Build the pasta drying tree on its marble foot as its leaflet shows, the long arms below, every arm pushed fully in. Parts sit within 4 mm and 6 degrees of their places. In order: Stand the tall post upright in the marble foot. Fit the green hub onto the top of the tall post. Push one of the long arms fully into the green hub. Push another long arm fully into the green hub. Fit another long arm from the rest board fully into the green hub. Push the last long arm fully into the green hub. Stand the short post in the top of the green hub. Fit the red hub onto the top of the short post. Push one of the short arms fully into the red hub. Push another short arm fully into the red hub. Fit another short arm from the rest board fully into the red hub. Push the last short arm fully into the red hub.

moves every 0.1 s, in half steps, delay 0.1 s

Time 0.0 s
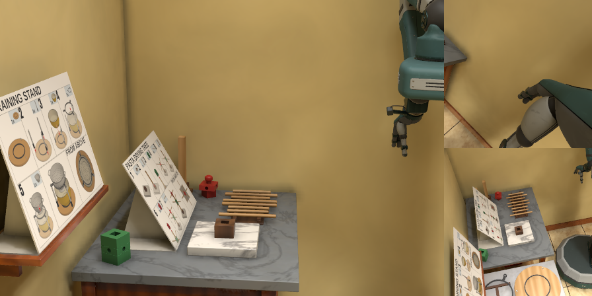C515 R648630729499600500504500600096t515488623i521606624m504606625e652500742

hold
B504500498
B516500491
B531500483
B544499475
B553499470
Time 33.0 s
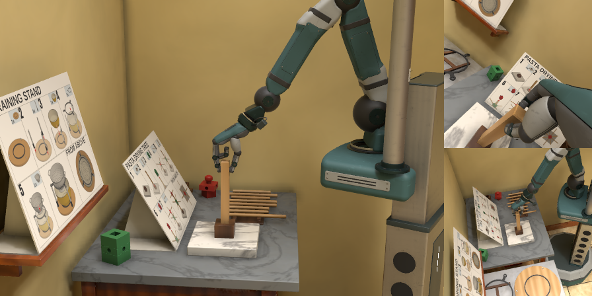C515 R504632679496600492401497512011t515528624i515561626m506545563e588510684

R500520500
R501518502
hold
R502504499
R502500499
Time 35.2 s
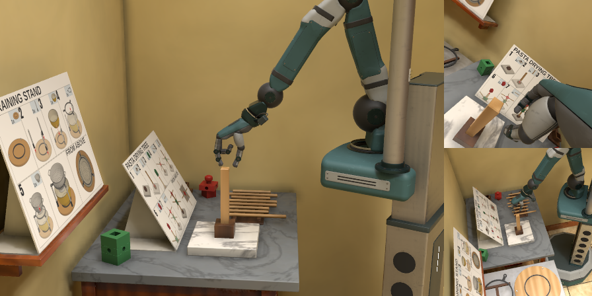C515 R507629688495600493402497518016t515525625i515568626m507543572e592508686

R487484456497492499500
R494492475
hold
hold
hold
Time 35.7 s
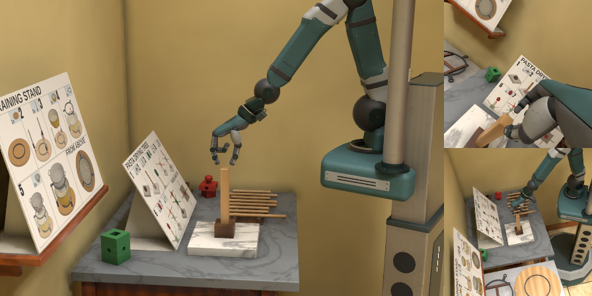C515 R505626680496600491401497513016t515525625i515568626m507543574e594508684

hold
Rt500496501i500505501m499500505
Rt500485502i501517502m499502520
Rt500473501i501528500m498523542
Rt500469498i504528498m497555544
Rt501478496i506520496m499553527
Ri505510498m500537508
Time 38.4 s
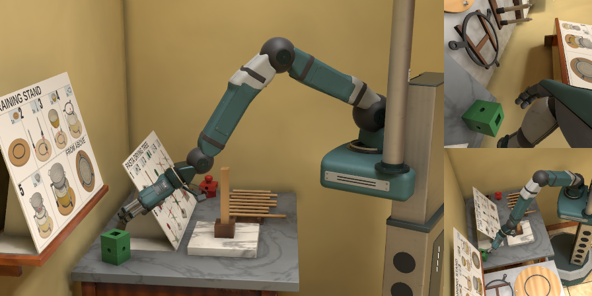C515 R440657647437568538445496416066t515507625i521586626m504588625e539550666

R474516495511492510500t500495499m500502500
hold
R499500498
hold
R500500500t500502500i500498500m500498500
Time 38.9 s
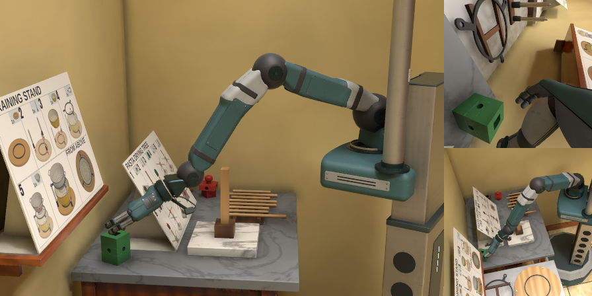C515 R433661646430559539451500413072t515503624i521590625m504590625e536558665

R498514504
R496530505
R491542508500502500500
R486548511
R481540512500502500500
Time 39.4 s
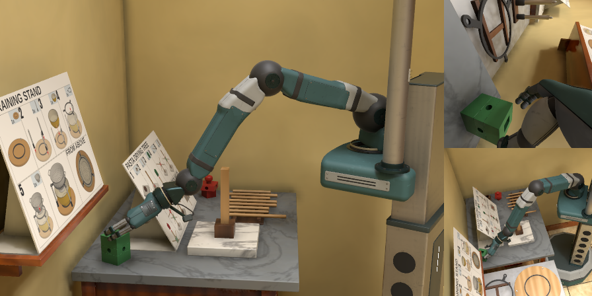C515 R431668647430559540450500413069t515505624i521589625m504589625e534563665

R481526512500502500500
R486514508
hold
hold
hold
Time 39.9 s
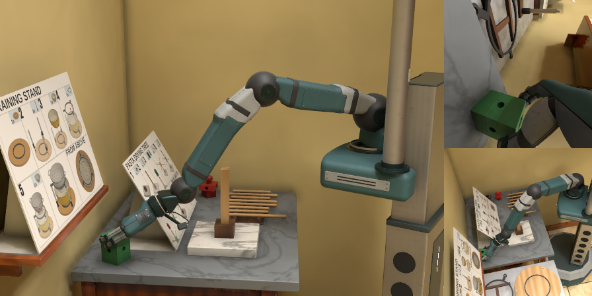C515 R428673649431559541449500414069t515505624i521589625m504589625e531571666

Rt500503500i500497500m500498500
Rt500506500i500495500m500495500
Rt500506500i500495500
Rt500501500i500495500m500495500
Ri500495500m500495500
Ri500495500m500495500
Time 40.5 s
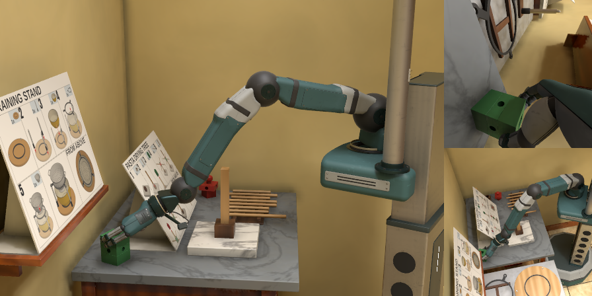C515 R428673649431559541449500414058t515509624i521582625m504583625e531571666

Ri500495500m500495500
Ri500501500m500495500
Rt500505500i500499500m500501500
Rt500510500i500496500m500501500
Rt500514499i500493499m500498499
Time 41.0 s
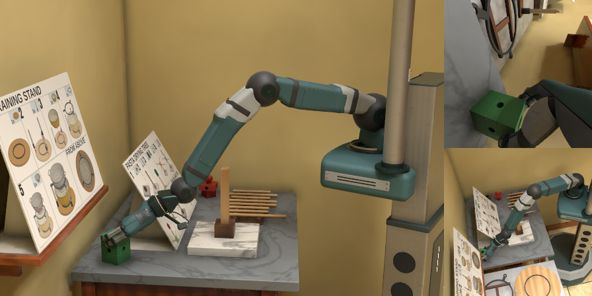C515 R428673649431559541449500414056t515509624i521579625m504579625e531571666

Rt500511499
Rt501512499i499492499m500495499
hold
hold
R500476500t501513499i500491499
R505456497t501514499m500495499
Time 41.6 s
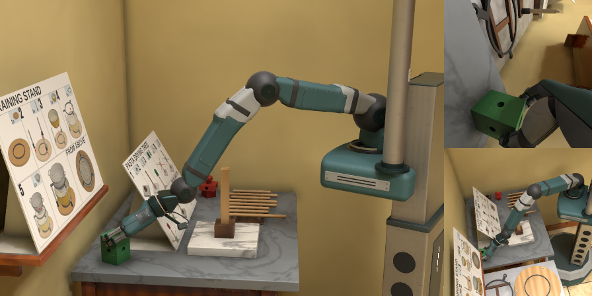C515 R428673649431559541449500414054t515510624i521579625m504579625e531571666

R523462488500498500500
R538484479500496500500
R531510481
R515530491500498500500t500514499
R503534498
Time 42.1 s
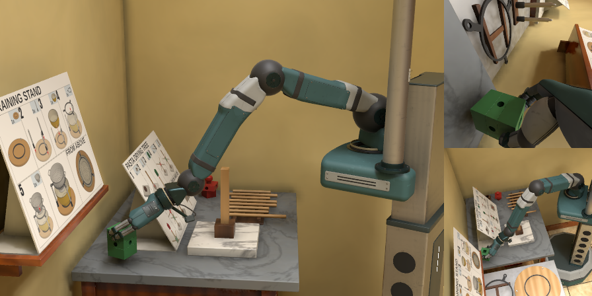C515 R433668646430559539451500413053t516511624i521579625m504579625e534563664

R500524500
hold
R503502501
hold
R500500500
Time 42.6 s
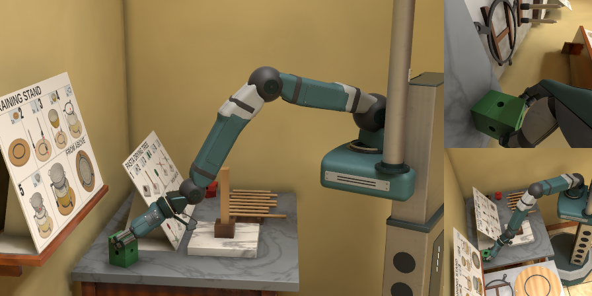C515 R434673645430559539451500413053t516511624i521579625m504579625e533567664

R500500500499500498500
R498498501495504491500t500511499i500493499m500496499
R498498501491508485500t500509500i500494500m500496500
R496498500485514476500m500497500
R496496500482518471500t500508500i500495500
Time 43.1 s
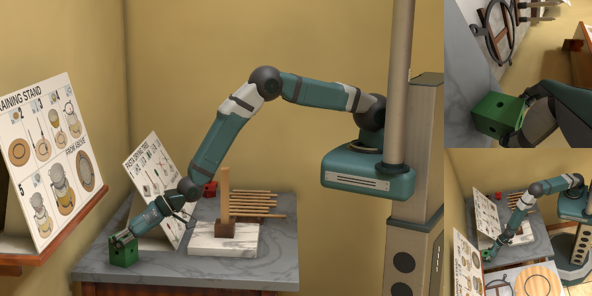C515 R434673645434565539449500414054t515510624i521579625m504579625e533566664

R496496500480520472500
R494498501480522475500t501507499
R494498501480524475500
R494500501479524478500t502507500
R497500502478526480500i499496499
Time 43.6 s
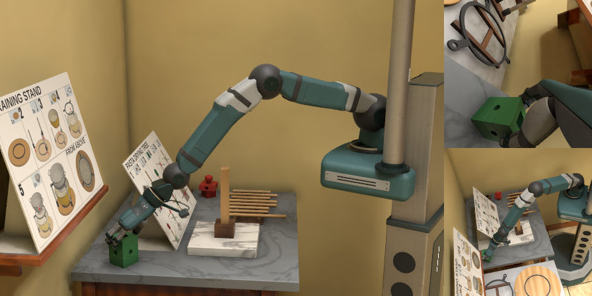C515 R433673645461585535433500426054t514510624i522579626m504579625e533566665

R497500502478528480500
R495500503480528482500m500498500
R495500503479530485500
R496500505478530488500
R496500505478530488500
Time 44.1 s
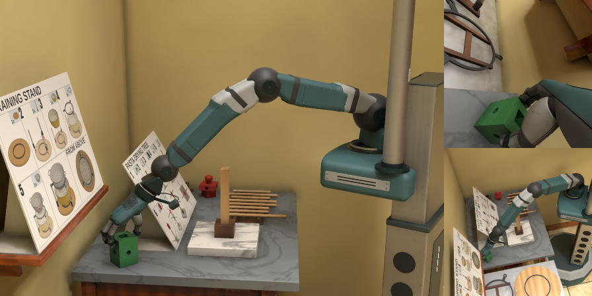C515 R433673646485596524416500446054t514510624i521578625m504580626e532568666

R496502505478532490500
R498502504479532492500
R498502504479532492500
R498502504478532495500
R499502506479530497500
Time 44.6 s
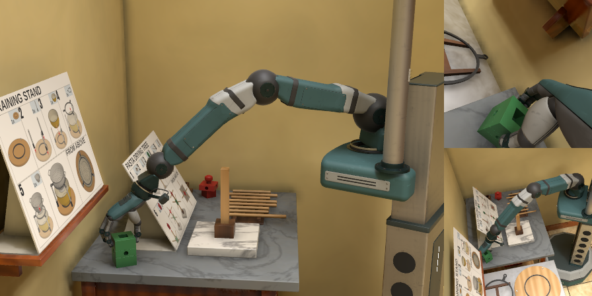C515 R433674646499600506404500473054t515510624i521578625m504580626e531570668

R499502506480528498500
R500504504485522498500
R500502504490516499500
R501502502494508499500
R501502502
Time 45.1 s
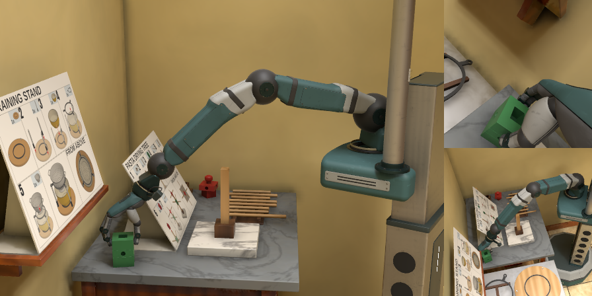C515 R432674646501599490400500496055t515510624i521578625m504580626e531570669

hold
hold
Rt501508500m500496499
R500498500t502514499i500492500m500494499
R503478501t502518498i500490499m500493498
R509452504498502501500t501518498
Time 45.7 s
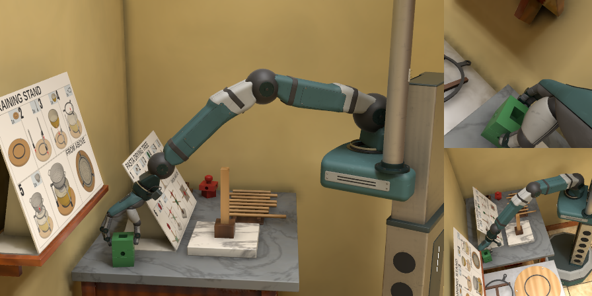C515 R433674646501599489400501497054t516510625i521578625m504579625e531570669

R522432510i500489498
R540426515500502500500
R559418520499504498500
R574412525497506499500
R581406528497506499500
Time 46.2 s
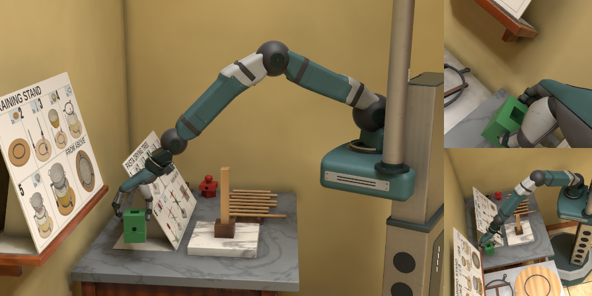C515 R445652651499599487400500501053t516511624i521578625m504579625e542544672

R581406528499506498500
R581406528498506497500
R582408529498506497500
R584410533499506498500
R585412534499506498500
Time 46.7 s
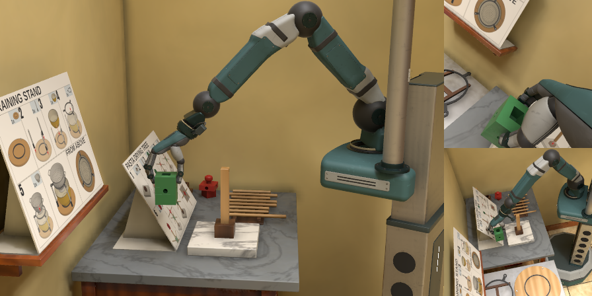C515 R465630658499599485400500506053t516510624i521578625m504579625e560524676

R588418540501506497500t499518498i500490499
R594426545501506497500
R596442553501508497500
R596456560503508498500
R588474558503508498500
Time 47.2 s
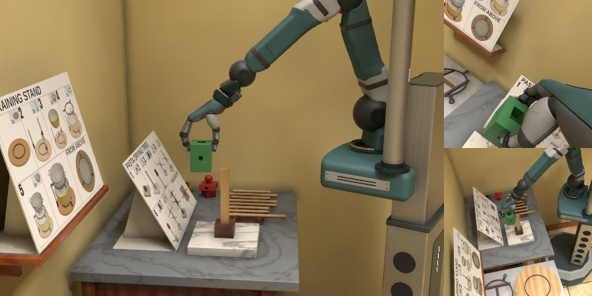C515 R490611670498599486401500513053t515511624i521578625m504579625e589509682

R575490552503506498500
R549510538503504498500
R524522520
R508518509
R500506504501500497500
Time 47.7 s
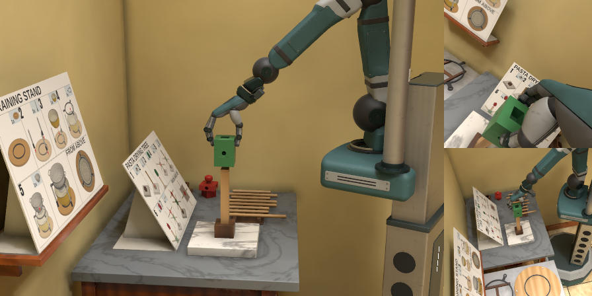C515 R504612679498599488401500517053t515511624i521578625m504579625e605506684

hold
R501498502500500500500
hold
hold
R500504500
R497508499
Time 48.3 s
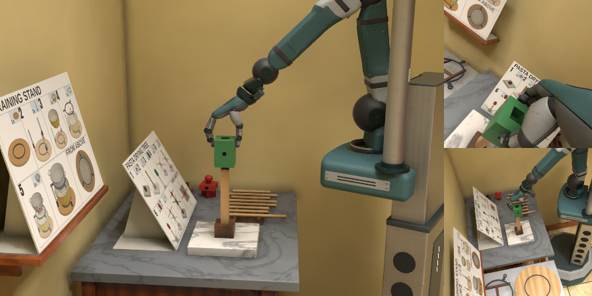C515 R505612680499599488401501517053t515511624i521578625m504579625e604506684

R497508499
R499508498
R502508499
R500508500
R500510500
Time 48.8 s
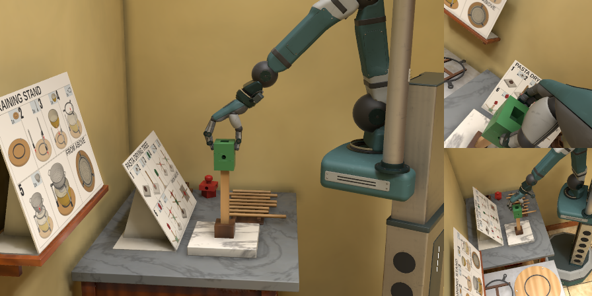C515 R504615680499599488401501517053t515511624i521578625m504579625e602507684

R501510502
R501508502
R500508500
hold
R500500500501500502500
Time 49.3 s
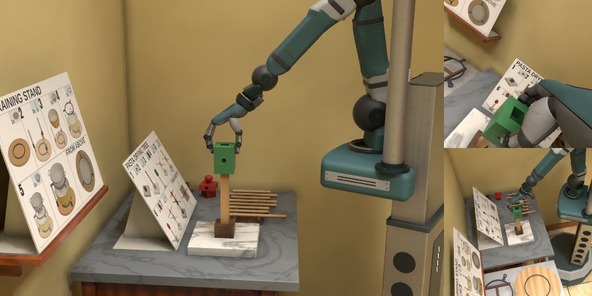C515 R504617680499599488401501517053t515511624i521578625m504579625e600507684

hold
hold
R500510500t501516498
R500522500499500498500
R500524500t501514499i500492499m500494499
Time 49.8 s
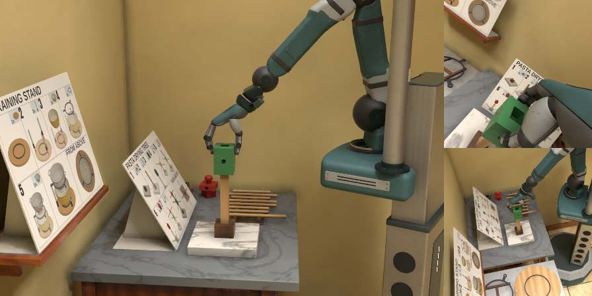C515 R504618680498599488401500517053t515511624i521578625m504579625e599507684

R500520500
R503510501t501513499
R503504501i500493499
Rm500495499
Rt501513499
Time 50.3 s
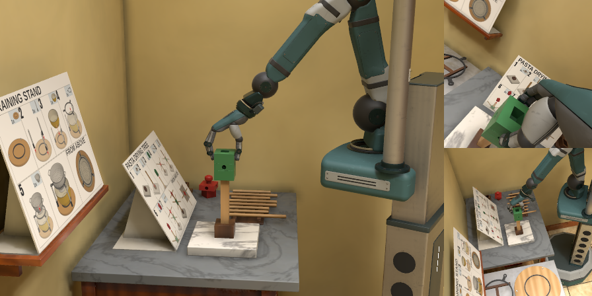C515 R504622680498599488401500517053t515510624i521578625m504579625e596507684

R500500500500500500500
hold
hold
hold
R500500500
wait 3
Rt500512499
Rt500506500i500497500m500498500
Rt500499500i500501500m500501500
Rt500498500i500502500m500502500
Rt500496500i500504500m500504500
Rt500495500i500508500m500507500
Rt500498500m500505500
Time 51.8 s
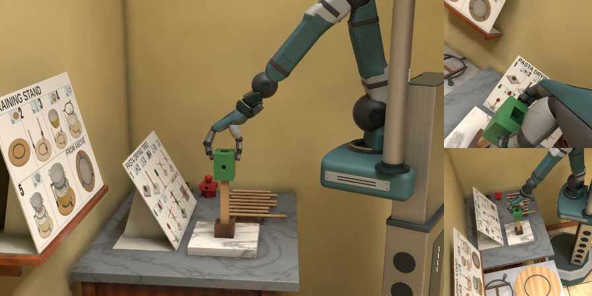C515 R504622680498599488401501517061t515507624i521582625m504583625e596507684

Ri500504500
Rt500501500
R501492502t500501500
R502478503t500501500
R502464503
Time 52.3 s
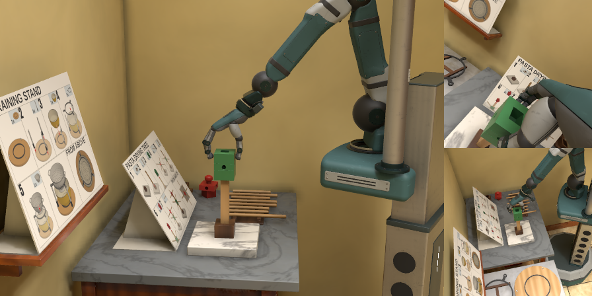C515 R504621680499599488401501517066t515506624i521587625m504587625e597507684

R500454504
R500456504
R499466503
R501480502500500500500
hold
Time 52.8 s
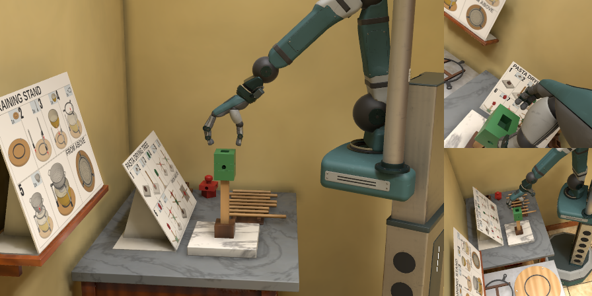C515 R504611681498599489402500517066t515506624i521587625m504587625e605506684

hold
R500500504501500497500t500501500i500499500m500499500
R511498521509492492500t500512500i500488500m500488500
R524498542518482487500
R538508561528472480500t500511500i500488500m500488500
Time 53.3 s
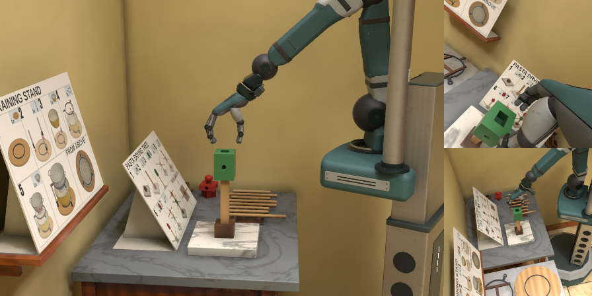C515 R506610684503600493401504513053t515512625i521580626m504580625e606506684

R549524575533460473500t500510500i500488500m500488500
R552542581533454470500t500509500i500488500m500489500
R554560580530448469500t500510500i500494500m500494500
R552578573527446471500t500501499i500498499
R553592571523444472500t500505499i500495499m500497499
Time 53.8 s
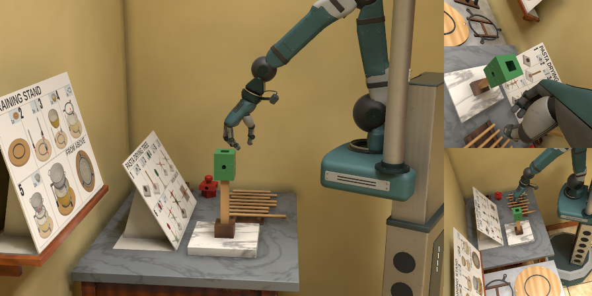C515 R522623706523592530409532473023t515527624i521565625m504565625e600507686

R554598568521442473500t500501500i500499500m500499500
R555602570516440473500t500505499i500497499m500498499
R558602570512440474500t500508498i500496499m501498499
R558602570508442474500t500501500i500501500m501500500
R558602570504442476500t500501500i500499500m500499500
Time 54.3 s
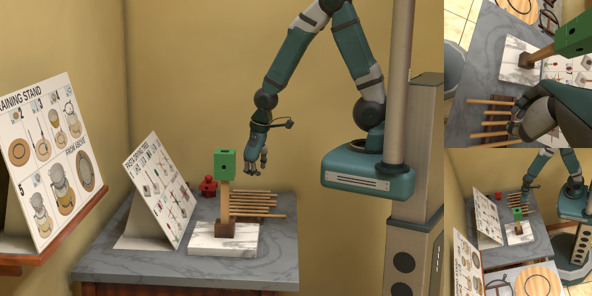C515 R535647723522581554441555441013t515533623i521560624m504562624e583512695

R557600568501444478500t500504499i500497499m500498499
R553592563497450480500t500498501i500502501m500501501
R546580556495456484500
R535560542495468489500
R522538528496480493500
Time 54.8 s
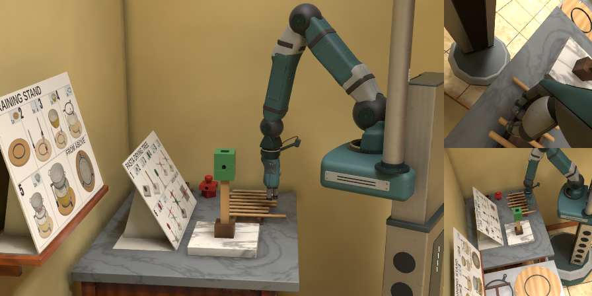C515 R548672740510579560485561422016t515531624i521563625m504563625e566527715

R511518514498490497500i500501500
hold
hold
hold
R498520501
R497538502501500502500
